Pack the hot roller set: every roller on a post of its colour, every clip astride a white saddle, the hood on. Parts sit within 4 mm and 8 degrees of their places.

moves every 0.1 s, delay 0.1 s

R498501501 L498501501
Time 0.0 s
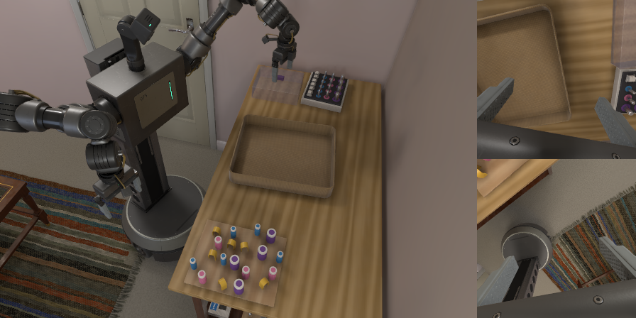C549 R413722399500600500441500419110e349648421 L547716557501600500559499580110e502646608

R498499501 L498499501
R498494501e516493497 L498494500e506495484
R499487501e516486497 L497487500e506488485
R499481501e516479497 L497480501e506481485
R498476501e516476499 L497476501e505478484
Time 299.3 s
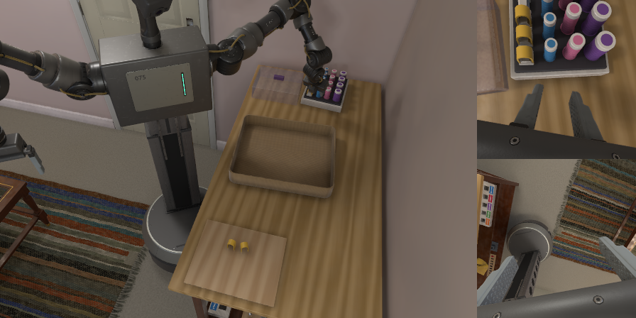C549 R352683393500600500404500471110e318609447 L600767590531587539579500439037e557657594

L506500440500520500500e520508479
L505500439500520500500e520510478
L504500439500520500500e519512478
L502499439500520500500e518514478
R498500500 L500499440500520499500
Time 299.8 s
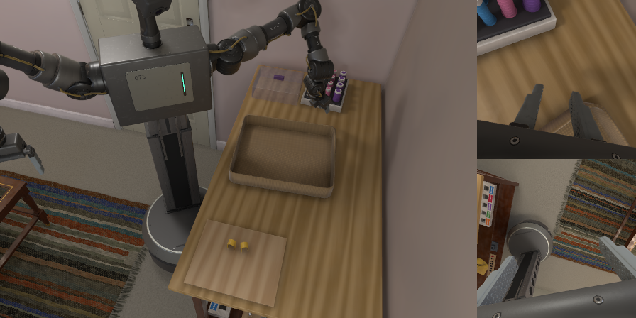C549 R352683393500600500404500471110e318609447 L603767559542587527553500415037e567662583

L499499439499520499500
L497500439500520500500
L495499439500520500500
L492499439500520500500
L490499440500520500500
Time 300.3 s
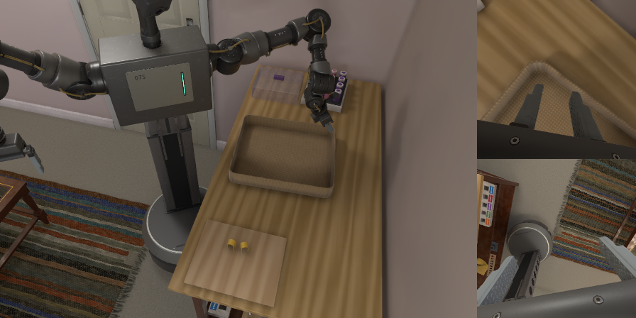C549 R352683393500600500404500471110e318609447 L603767529549587510520500402037e576669570

L487500440500520500500
L484500441500520500500
L482499442499520500500
L479499442499520500500
L476499443500520499500
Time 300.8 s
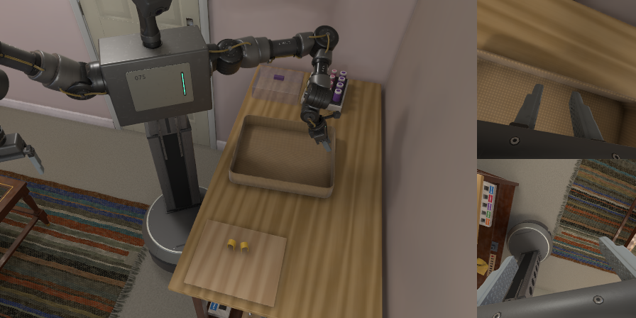C549 R352683393500600500404500471110e318609447 L597767499549587493486500401037e582678554

L473499444500520499500
L471499447500520500500
L468500449500520500500e502512460
L465499450499520500500
L463499451499520500500
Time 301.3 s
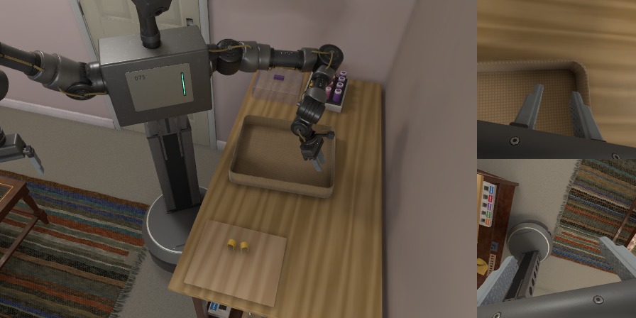C549 R352683393500600500404500471110e318609447 L583767471544587477452501412037e585687534

L461500454500520500500
L458499454500520500500
L456499456500520500500e493504456
L454499458500520500500e492503457
L454499459500520500500e490504459
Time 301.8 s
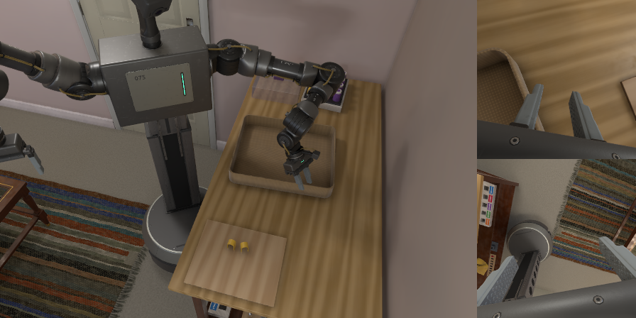C549 R352683393500600500404500471110e318609447 L564767447533587463425500434037e583692513

L452500462500520500500e488507461
L452500463499520500500
L450499464499520501500
L449499465500520501500
L449499467500520500500
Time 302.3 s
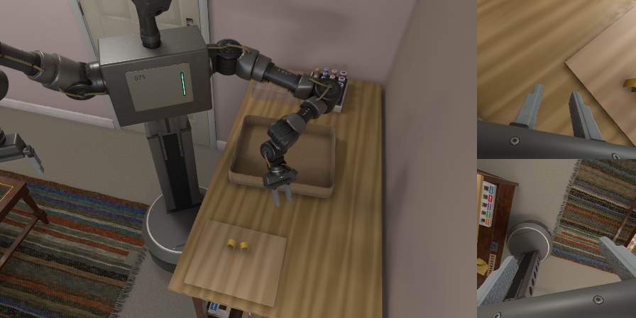C549 R352683393500600500404500471110e318609447 L540767427519586453407500463037e577695493

L448499466500520500500
L447500467500520500500e478506465
L447502469500520500500e477506467
L449507471499520500500
L450513472499520500500
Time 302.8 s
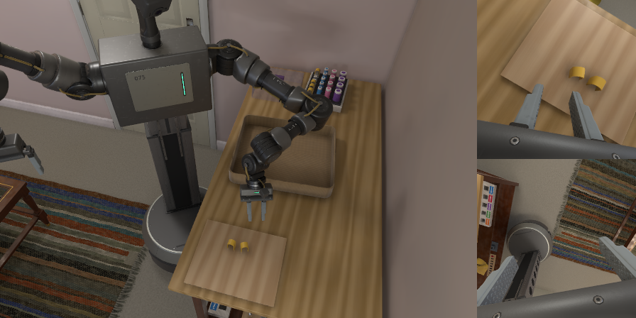C549 R352683393500600500404500471110e318609447 L514768410502587451400501498037e566698475

L456519475500519501500
L465524481500516501500
L478524488499512500500
L489520496499508500500
L496511500499504500500
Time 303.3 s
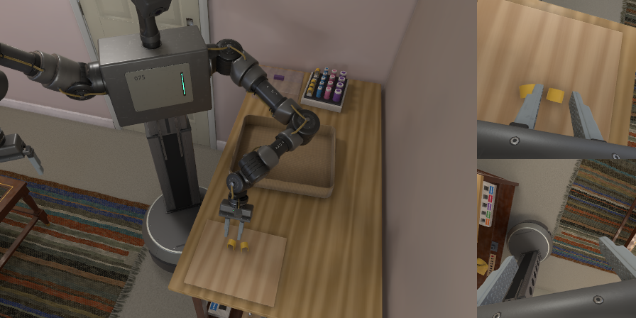C549 R352683393500600500404500471110e318609447 L495777399487587452404500527037e555707466

L500505502500502500500
hold
hold
hold
L499504500
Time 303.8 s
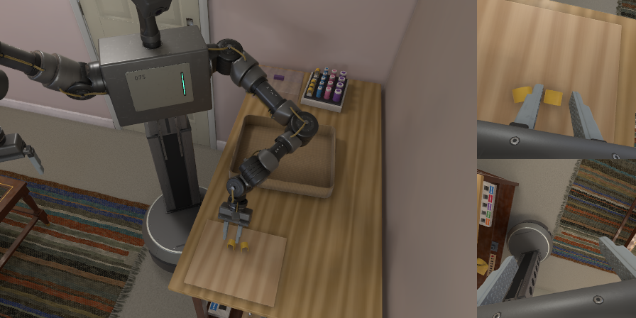C549 R352683393500600500404500471110e318609447 L494780398485587452405501531037e555708467

L500508501
L500513501
L500514501
L499516501
L500515501
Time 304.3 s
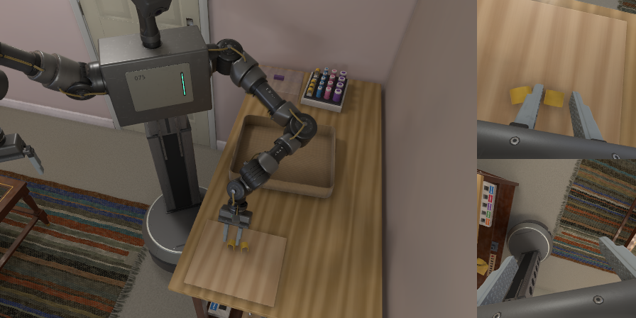C549 R352683393500600500404500471110e318609447 L494785398485587452405500531037e554711467

L500513501
L499509501
L499505501
hold
hold
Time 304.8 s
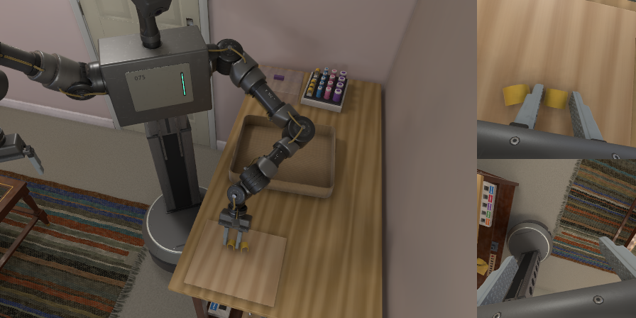C549 R352683393500600500404500471110e318609447 L494791398485587452405501531037e553715469

hold
L500499500500500500487
hold
hold
hold
L499496501500499500500
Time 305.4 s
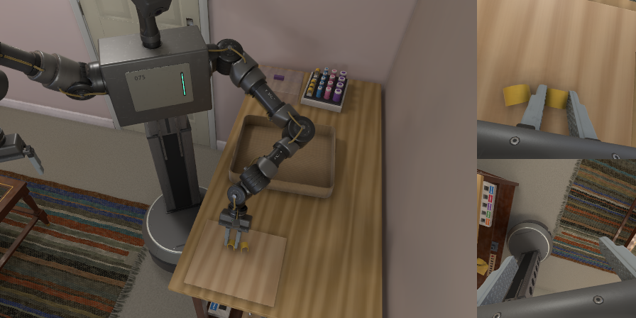C549 R352683393500600500404500471110e318609447 L494791398485587453405500531028e553715469

L499489501500498500494
L503478502500495500500
L508466505500490500500
L516458510500486500500
L525455516500484500500
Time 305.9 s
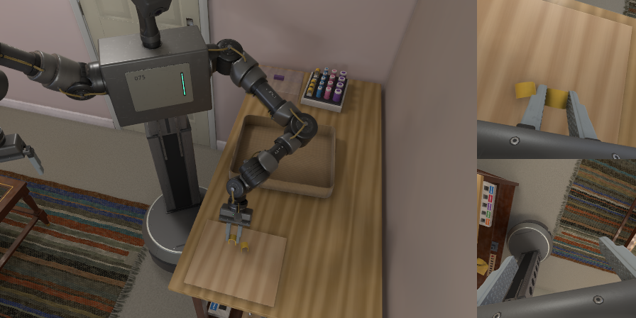C549 R352683393500600500404500471110e318609447 L496781400489587451402500522028e555711468

L534461522500483500500
L542467527500482500500
L547478531501482500500e525470520
L550487533501482500500e526468524
L550494535501482499500e526472527
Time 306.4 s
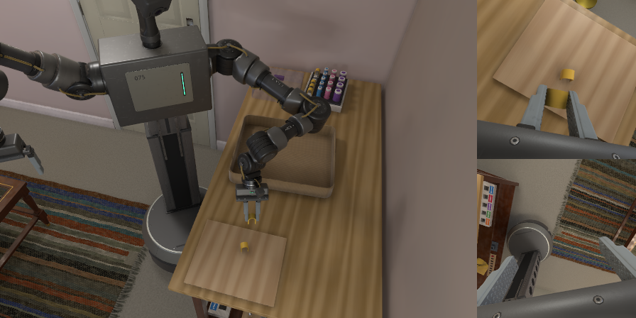C549 R352683393500600500404500471110e318609447 L515765411504586450400500492028e565698474

L551498536501482499500e524482532
L550499537500482500500e523489538
L550501537500482500500
L549500538500482500500
L548500539501482500500
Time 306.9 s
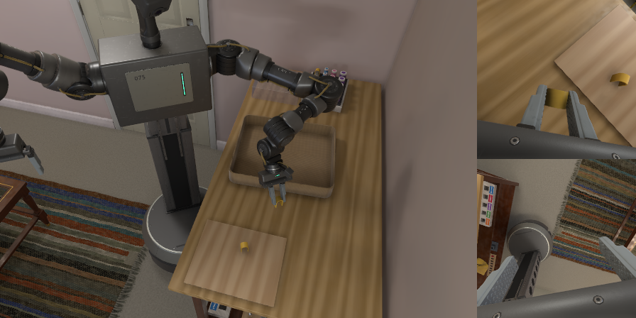C549 R352683393500600500404500471110e318609447 L540764429519586453407500462028e577689491

L547500540500482500500
L547500541500482499500
L546500542500482499500
L544499543500482500500
L543499545500482500500
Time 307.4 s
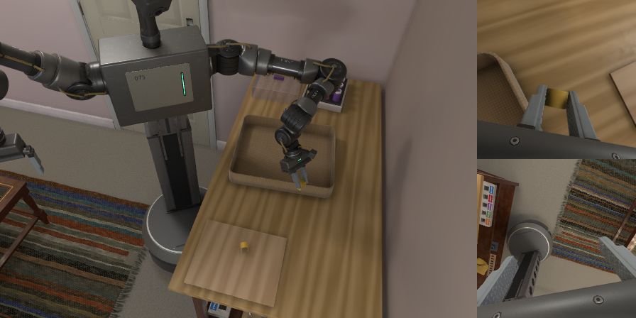C549 R352683393500600500404500471110e318609447 L564764450532586462424500435028e584687514

L541499546500482500500
L539500547501482499500
L538500549501482499500
L536499549500482500500
L534499551500482500500
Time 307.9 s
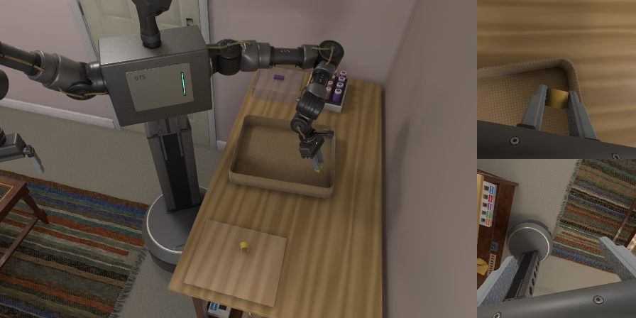C549 R352683393500600500404500471110e318609447 L585764473543587474447500415028e585683538

L531499553500482500500
L529499554500482500500
L527500556500482500500
L524500556500483499500e485488540
L521499557500483499500e483489539
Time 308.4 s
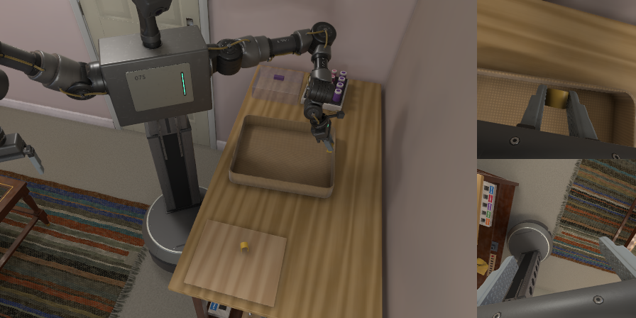C549 R352683393500600500404500471110e318609447 L600764500548587488477500403028e580676560

L519499558500482500500e484490536
L517499560500482500500e482489535
L514499561500482500500e481488533
L512499561500482500500e481491531
L509499560500482500500
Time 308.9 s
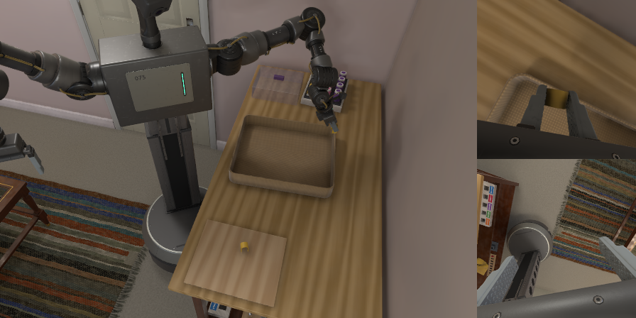C549 R352683393500600500404500471110e318609447 L609764530550587503507500400028e571671579

L507500560500482500500
L505499561501482500500
L503499561501482500500e479494524
L502499562500482500500
L500500562500483500500
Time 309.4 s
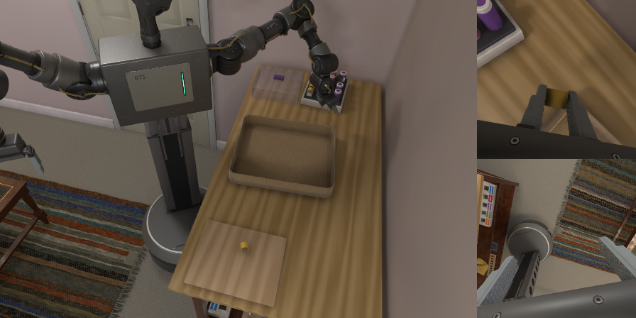C549 R352683393500600500404500471110e318609447 L612764560546587519538500407028e561666592

L499499563500482500500
L497499561500482500500e480498518
L495499561500482500500
L494499561500482499500
L494498561501482499500
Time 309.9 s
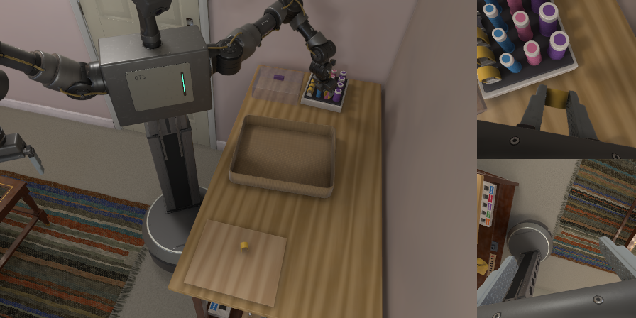C549 R352683393500600500404500471110e318609447 L611764591538587532564500423028e551664601

L493499561501482500500e485501511
L492499561500482500500e487503510
L492500561500482500500e488505509
L491499560500483500500e492506507
L492500555500484500500e494508505
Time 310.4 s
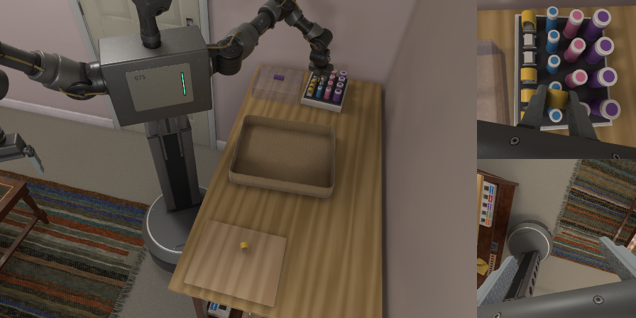C549 R352683393500600500404500471110e318609447 L608764622527587542585500447028e544664607

L492500548501486500500
L493502536501489500500
L496503522501493500500
L497503511500496500500
L499501504
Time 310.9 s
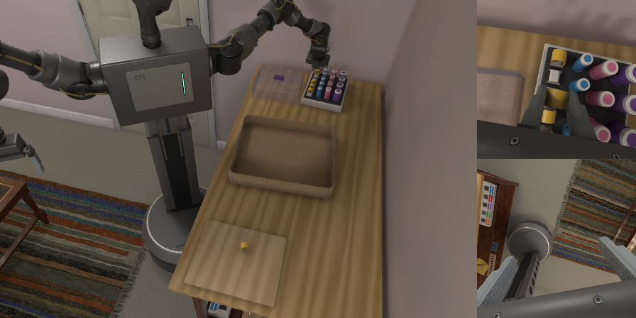C549 R352683393500600500404500471110e318609447 L605765641518587547593500464028e543668608

L499500501
hold
hold
L499505500
L499512500
L499520500
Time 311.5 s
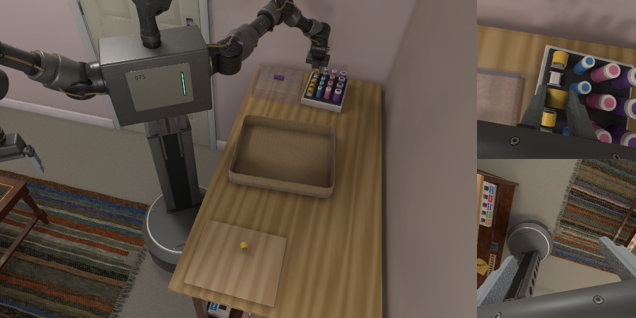C549 R352683393500600500404500471110e318609447 L605766642517587547594500465028e543669608

L500524500
L499524500
L499520500
L498515500
L499512499
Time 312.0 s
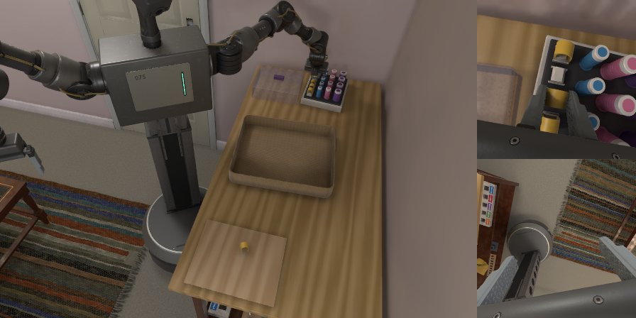C549 R352683393500600500404500471110e318609447 L605777642517587547594500465028e545678607

L499509499
L499507499
L499504500
hold
hold
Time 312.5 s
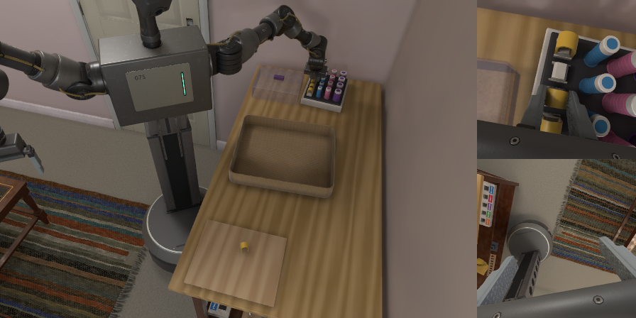C549 R352683393500600500404500471110e318609447 L605782641517587547594500465028e546681606

hold
hold
L499501501500500500510
L499501501500500500509
hold
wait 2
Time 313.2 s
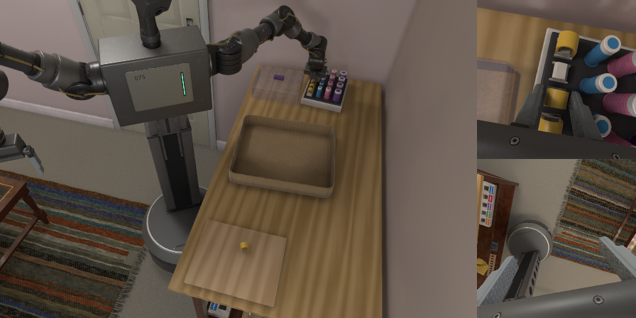C549 R352683393500600500404500471110e318609447 L605782641517587547594500465037e546681606

hold
L499495499
L499488499
L499479500
L498471501
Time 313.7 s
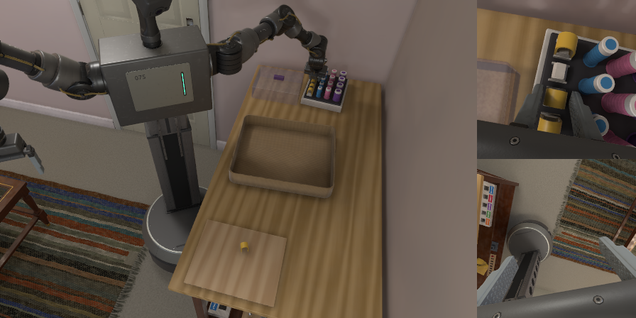C549 R352683393500600500404500471110e318609447 L605780641517587547594500465037e546680606

L500470494500502499500
L501475483500505499500
L503483467500510500500e495484502
L506490453500514500500
L507496443500516500500
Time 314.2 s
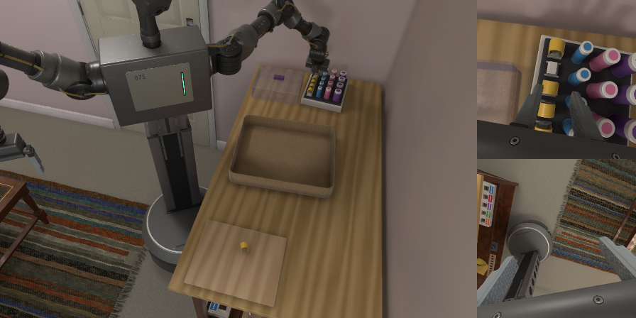C549 R352683393500600500404500471110e318609447 L606768635521587546591500459037e543669608

L507499439500516500500
L506500439500516500500e511497492
L506500439500516500500e512500491
L505500440499517500500
L504500439499517500500
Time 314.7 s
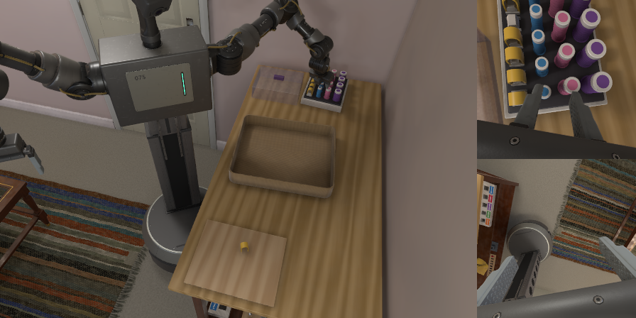C549 R352683393500600500404500471110e318609447 L609767605533586538576500435037e547666605

L503499439500516500500
L502499438500516500500e521503482
L501500438500516500500e520507482
L499500438500517500500
L498500438500517500500
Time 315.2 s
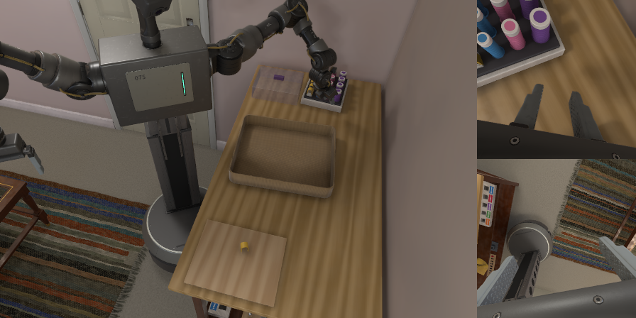C549 R352683393500600500404500471110e318609447 L611767575542586528555500416037e557667596

L496499438500517500500
L495500439500516500500e522510474
L493500438500516500500
L491499439500516500500
L489499440500516501500
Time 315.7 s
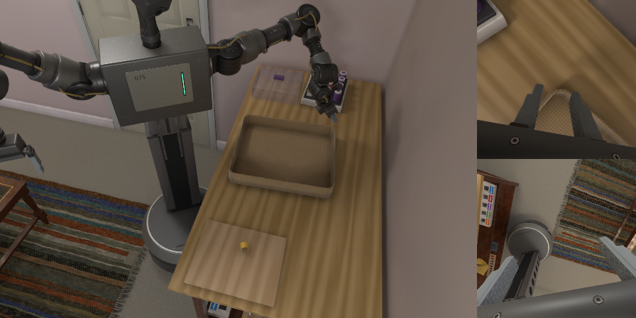C549 R352683393500600500404500471110e318609447 L610767544548586515528500404037e568671583

L487500440499517500500
L485500440499517500500
L482499440500517500500
L480499441500516500500
L478500441500516500500
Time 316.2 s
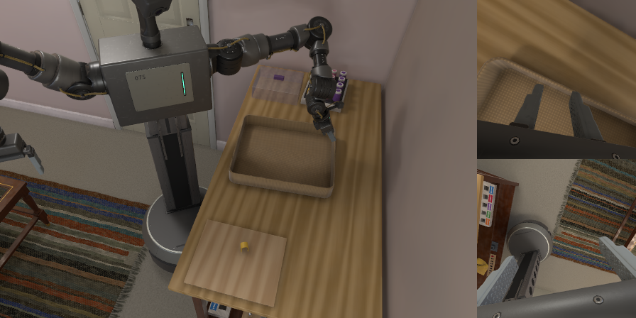C549 R352683393500600500404500471110e318609447 L603767513550587500500500400037e578675566

L476500443500516500500
L473499444500517500500
L471499446500516500500
L469499446500516500500
L467500447500516500500e504509449
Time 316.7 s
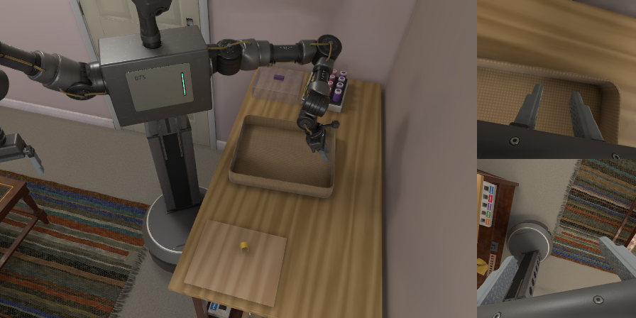C549 R352683393500600500404500471110e318609447 L591767485548587486472500404037e584682543

L465500449500517500500e501505450
L463499449499517500500e497503449
L461499451500516500500e496498446
L460499452500516500500e493492444
L459499453500517500500e488488445
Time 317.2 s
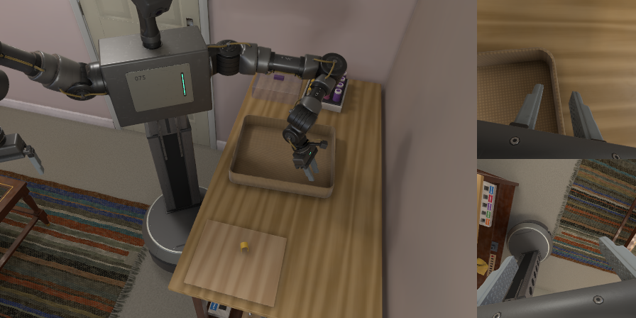C549 R352683393500600500404500471110e318609447 L574767459542587473446500416037e585685517

L458500455500517500500e487494450
L456499455500517500500e483499452
L455500457500516500500e482503454
L454499457499516500500e481503457
L454499458499516501500e480502462
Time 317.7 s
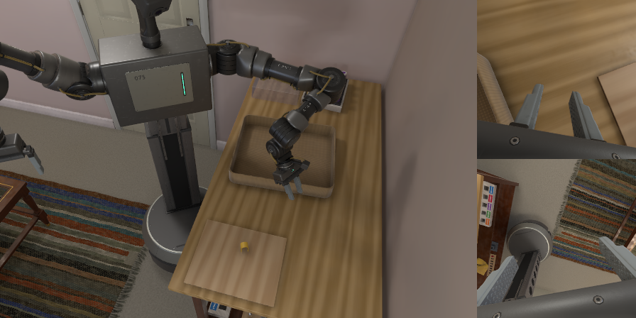C549 R352683393500600500404500471110e318609447 L553767436533587463424501435037e577682491

L453499458500517501500
L453500460500517500500
L451500461500517500500
L452501461499516500500
L452506462500516500500
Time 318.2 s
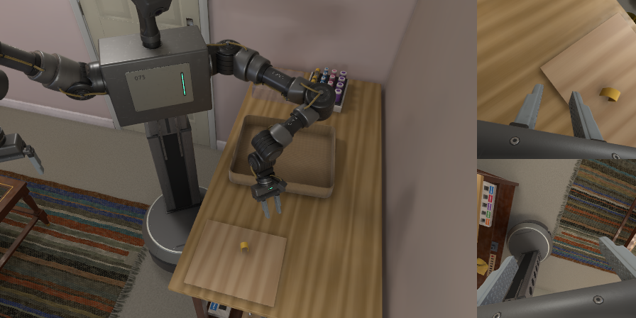C549 R352683393500600500404500471110e318609447 L530767415521587455409500459037e566684472

L453512463500517500500
L459519469500516500500
L469525476499513501500
L480525485499510501500
L490519493499507500500
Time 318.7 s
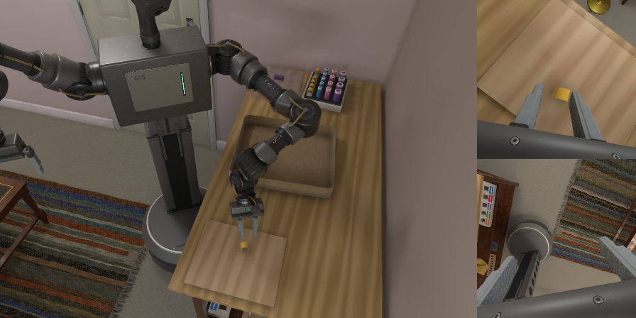C549 R352683393500600500404500471110e318609447 L509775398508587451401501484037e554691460

L497511499499504500500
L499505501
L500501501
hold
hold
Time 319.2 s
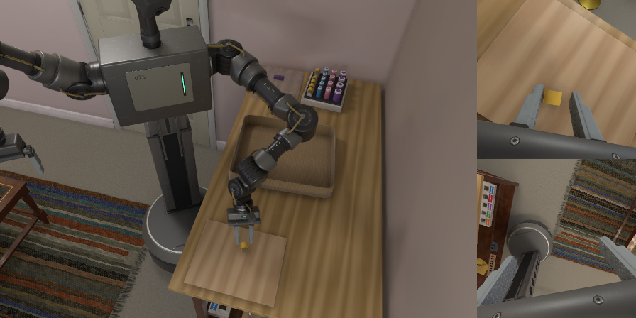C549 R352683393500600500404500471110e318609447 L506780396505586450400500491037e553696460

hold
hold
L500500501
L500500501
L500500501
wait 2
L500505501500500500504
L500511501500499500500
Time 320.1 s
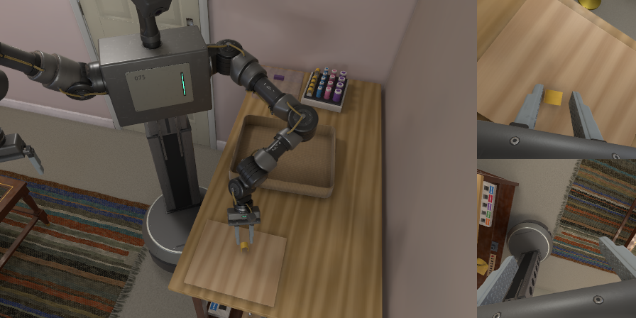C549 R352683393500600500404500471110e318609447 L506780396505586450400500491037e553696460

L500519501
L500523501
L500520500
L499514500
L499506500
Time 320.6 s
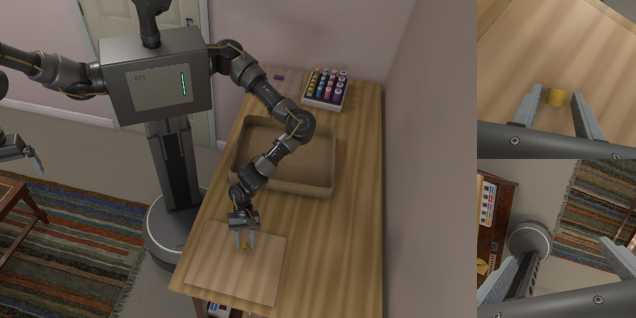C549 R352683393500600500404500471110e318609447 L507789396505587450401500490041e552701461

hold
hold
L500500501500500500483
hold
hold
hold
